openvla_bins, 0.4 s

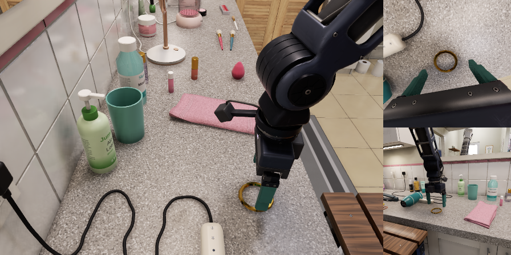R 128 96 507, -2 75 66, 14 -65 75, 98. Camera 453, 3 -76 -65

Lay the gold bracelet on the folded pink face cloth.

128 128 129 128 128 128 228
